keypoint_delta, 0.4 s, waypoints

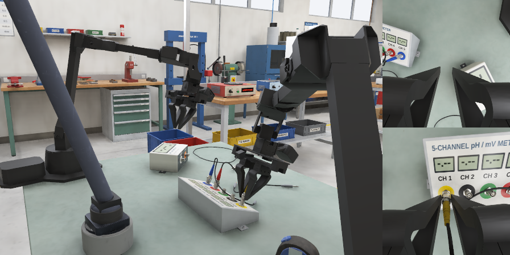R 132 313 665, -29 94 -18, -51 1 86, 14. L -37 204 914, -22 94 -24, -71 2 71, 18. Camera 373, 0 23 97, 100 -1 0

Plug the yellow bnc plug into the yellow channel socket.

R496498499495500509506499490 L500500500500500500500500500
